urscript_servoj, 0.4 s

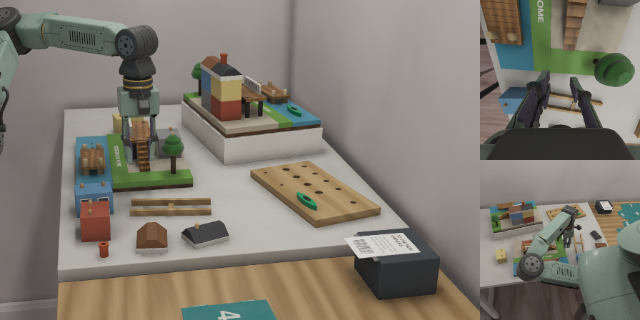R joints -87 108 75 129 66 90 42, 556 109 90, 0 0 -100, 100 6 0, 36. Torso joints 582. Base. Camera 438 -1396 645, 21 91 -36, 98 -22 2
servoj([-1.5185, 1.8869, 1.3006, 2.2482, 1.1554, 1.5781, 0.7350])
rq_move(178)
set_torso([0.582])
set_base([0.000, 0.000, 0.0000])

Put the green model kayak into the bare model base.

servoj([-1.1925, 1.8843, 1.3803, 2.0683, 1.2103, 1.5814, 0.5588])
set_torso([0.583])
